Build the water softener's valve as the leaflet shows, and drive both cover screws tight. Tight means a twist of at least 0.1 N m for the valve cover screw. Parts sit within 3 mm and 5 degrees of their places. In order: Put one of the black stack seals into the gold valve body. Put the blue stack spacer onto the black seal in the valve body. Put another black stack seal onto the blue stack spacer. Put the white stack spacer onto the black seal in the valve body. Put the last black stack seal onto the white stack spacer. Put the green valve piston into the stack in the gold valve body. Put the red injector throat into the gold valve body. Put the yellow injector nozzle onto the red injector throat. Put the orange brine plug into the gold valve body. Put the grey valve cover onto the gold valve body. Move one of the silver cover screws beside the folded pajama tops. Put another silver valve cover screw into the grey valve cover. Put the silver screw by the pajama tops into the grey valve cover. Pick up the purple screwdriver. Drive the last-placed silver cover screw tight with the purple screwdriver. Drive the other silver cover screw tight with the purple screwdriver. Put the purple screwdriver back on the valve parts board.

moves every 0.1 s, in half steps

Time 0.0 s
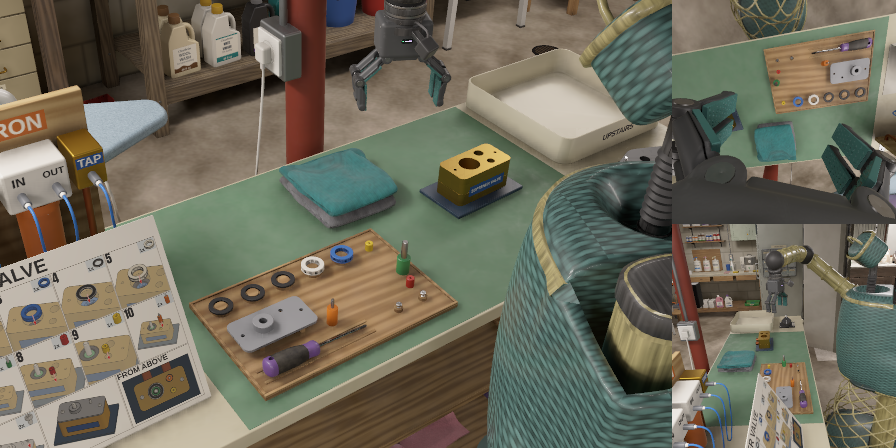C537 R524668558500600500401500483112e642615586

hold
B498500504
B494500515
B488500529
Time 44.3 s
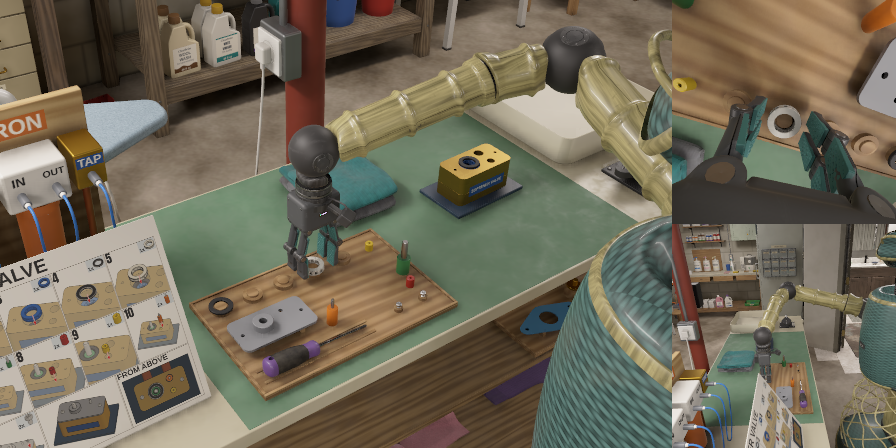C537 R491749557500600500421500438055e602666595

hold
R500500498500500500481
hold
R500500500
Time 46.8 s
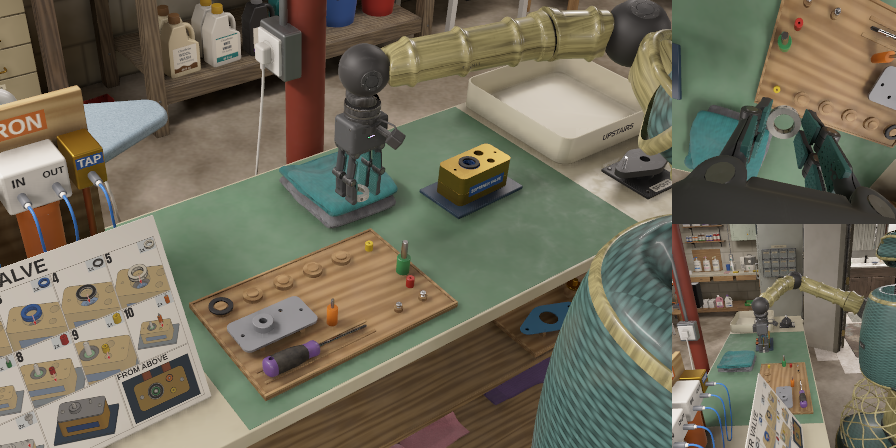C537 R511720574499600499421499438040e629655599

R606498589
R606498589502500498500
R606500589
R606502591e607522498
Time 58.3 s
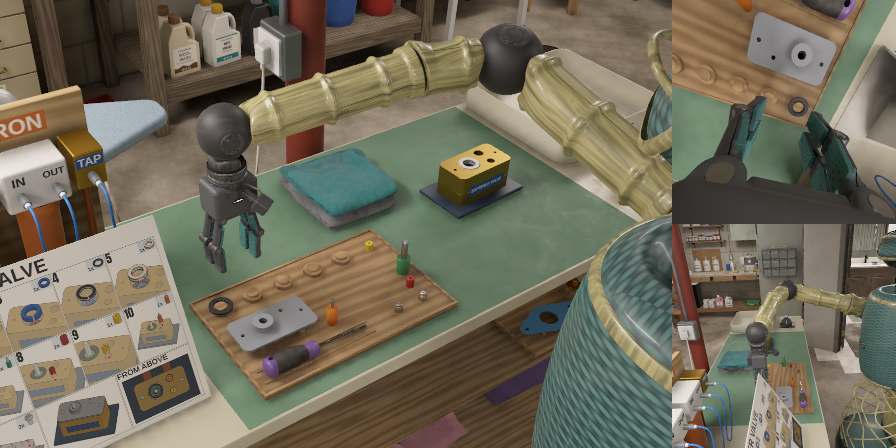C537 R456728532501600500421501438055e568658573

R468578475
R483568488
R494552497
R500530500
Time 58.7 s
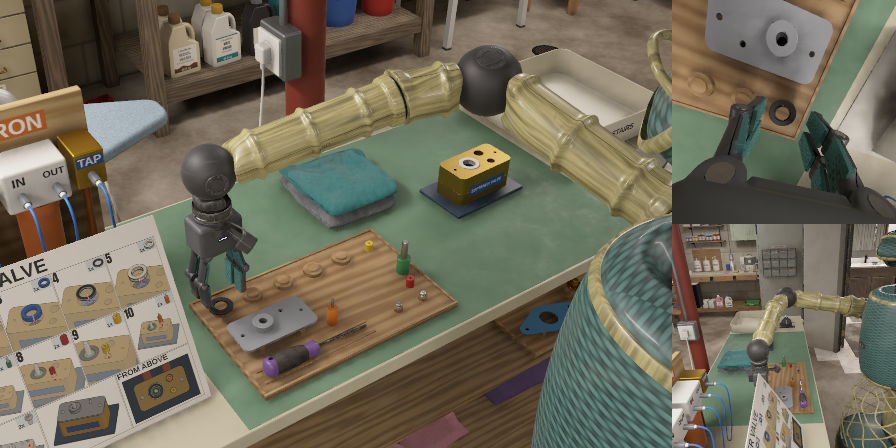C537 R451741528501600500421501438055e562665570

R500516500
hold
hold
hold
hold
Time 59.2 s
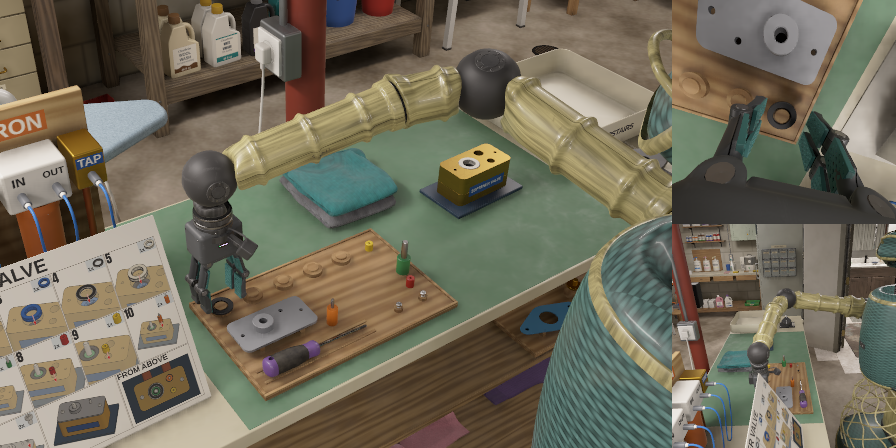C537 R451744528500600500421500438055e562666571

hold
R502500500
R502500502
hold
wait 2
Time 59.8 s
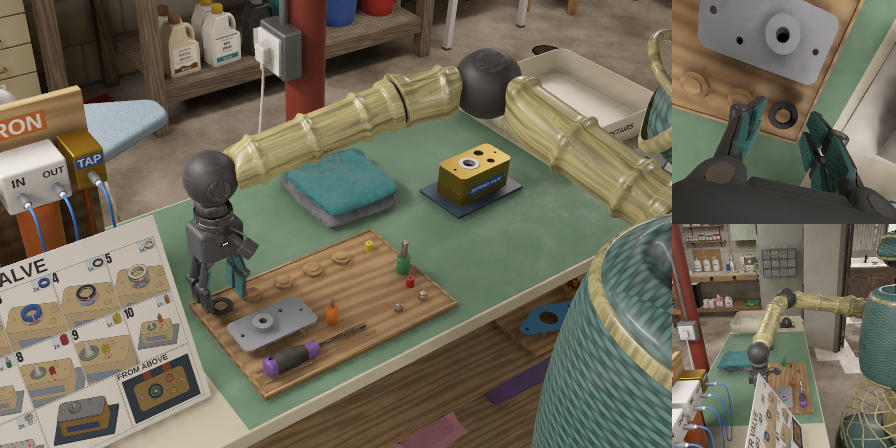C537 R452745529500600500421500438055e562666571

R502506500
R502514502
R502520502
R502522502
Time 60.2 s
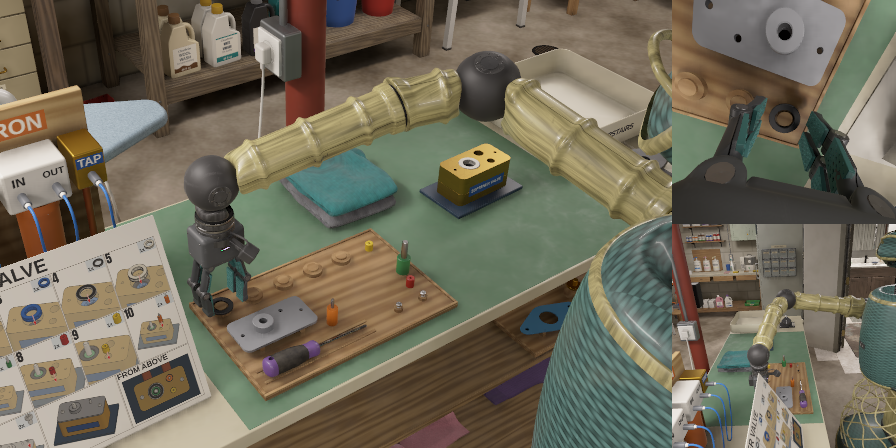C537 R452748529500600500421500438055e562668571

R502518500
R500512500
hold
hold
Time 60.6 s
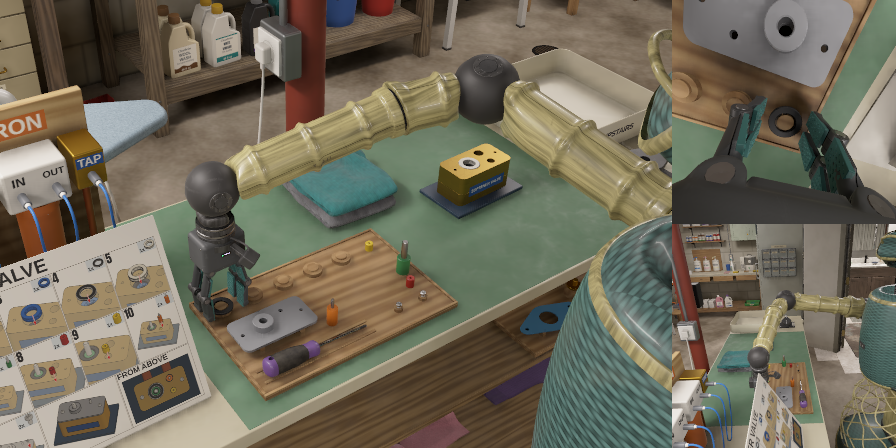C537 R452750529500600500421500438055e562669571

R500500500500500500481
hold
hold
hold
R500498498
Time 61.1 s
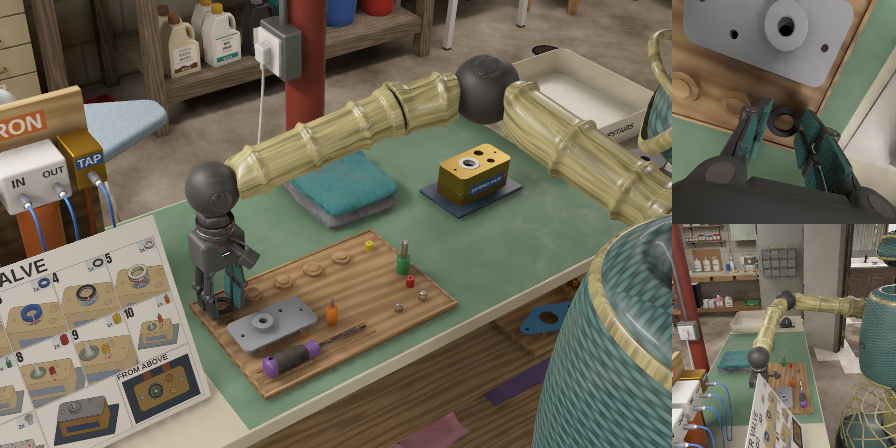C537 R452750529500600500421500438040e562669571

R500488498
R500478500
R500466500
R500458500
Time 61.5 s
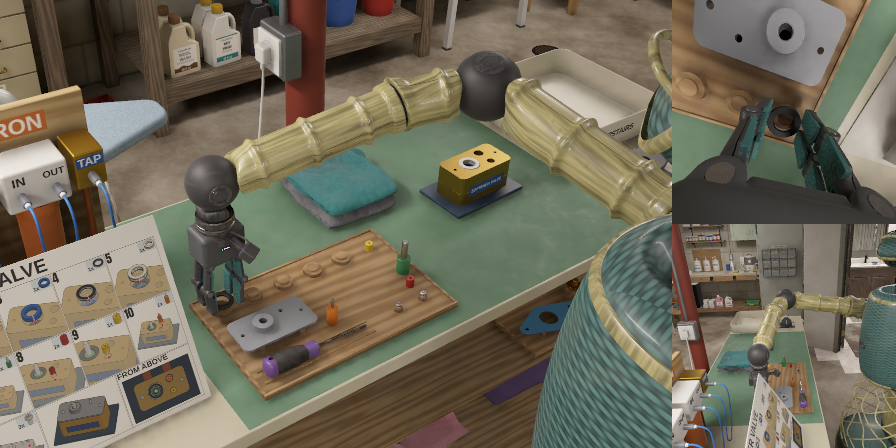C537 R452746529500600500421500438040e562667571

R500462500
R500474500
R500488500
hold
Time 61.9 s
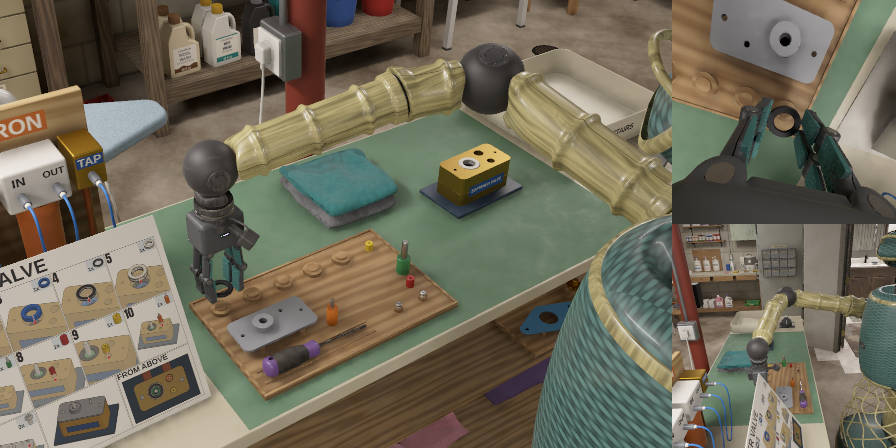C537 R452740529500600500421500438040e563664571

hold
R500494500
R500484502
R504468504
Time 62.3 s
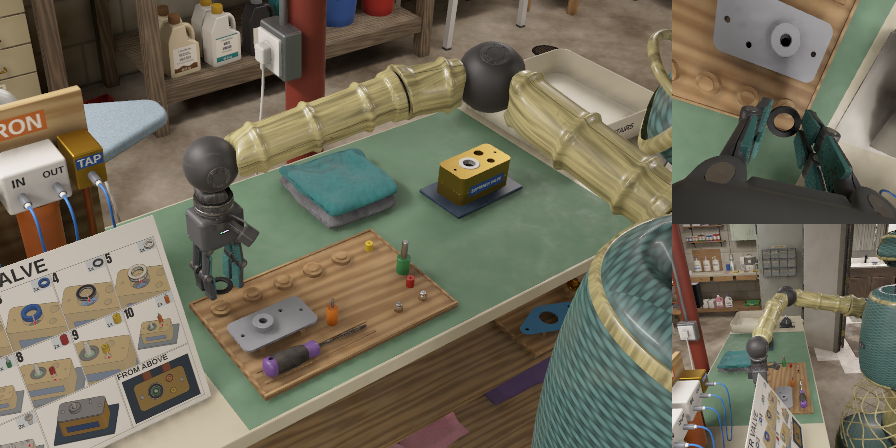C537 R452738529500600500421500438040e563663571

R511452507
R524436518
R539430532
R560438548
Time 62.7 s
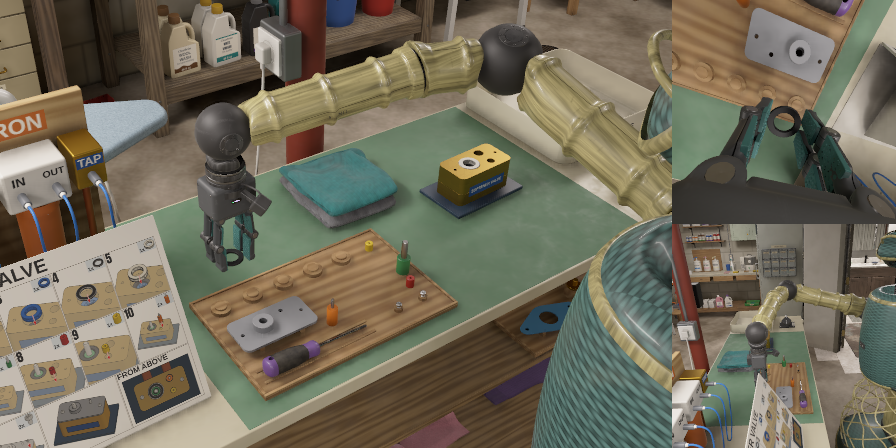C537 R458724534500600500421500438040e569657574

R578454562
R591474575
R599488580
R604498583
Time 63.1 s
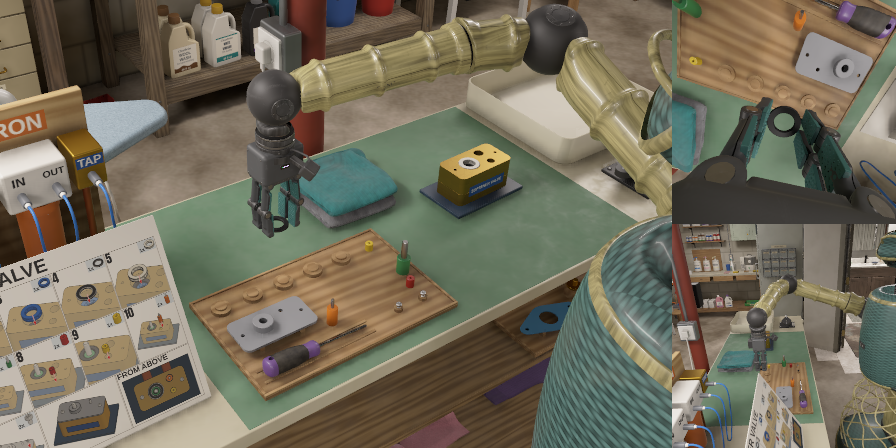C537 R478719550499600500421500438040e589653585

R604500583
R604500583
R602500582
R604502585
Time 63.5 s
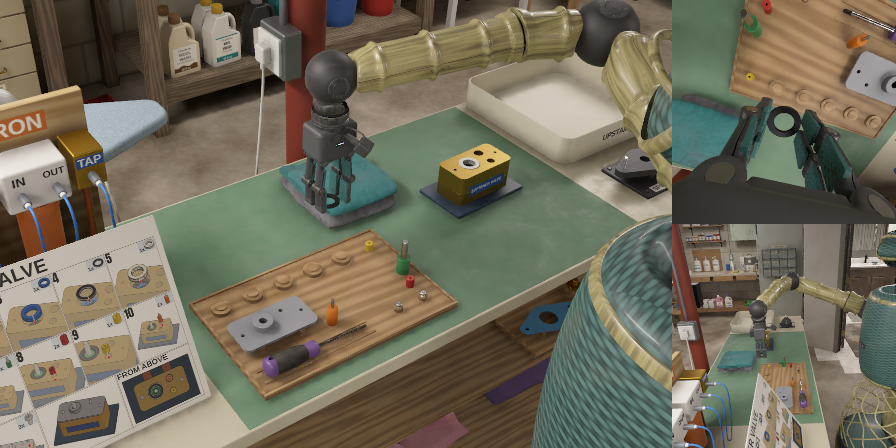C537 R500719568499600500421499438040e614653595

R604502585
R604500583
R604500583e613520517
R604500583
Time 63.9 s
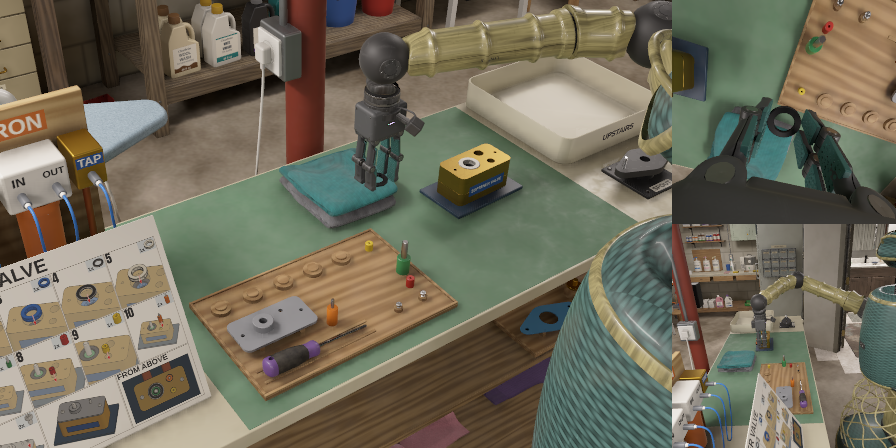C537 R519719584499600500421499438040e639656600

R602502582
R602498582
R603500580
R603502580
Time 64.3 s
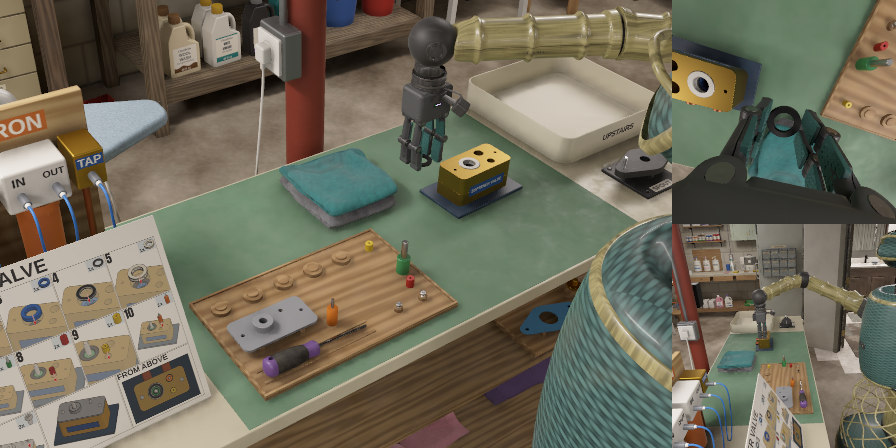C537 R544720604499600499421499438040e662660600

R603504580e594526489
R595510576e586530488
R586522569
R567536555
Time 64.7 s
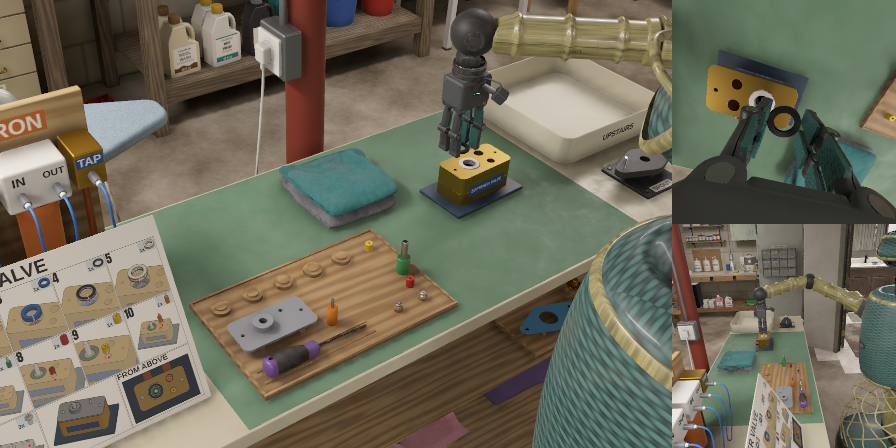C537 R564723620499600499421499438040e681666598

R549544537
R528544521502500498500
R513540509
R504526502
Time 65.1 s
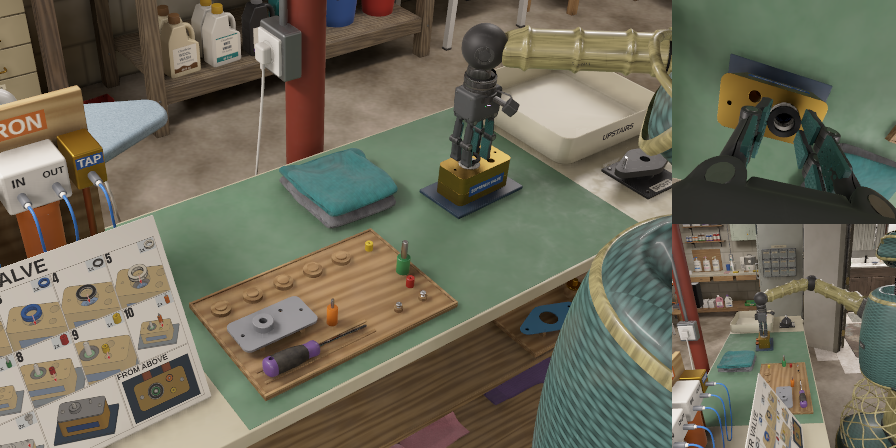C537 R569732624500600500421500438040e686670597

R500512500
R500504500
hold
hold
R498498498
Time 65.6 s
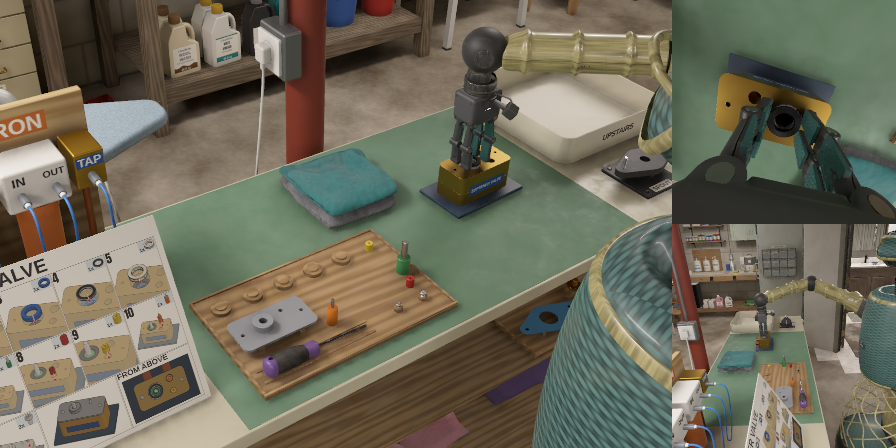C537 R569734625500600500421500438040e686670597

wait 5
R498498498
hold
hold
hold
R500502498
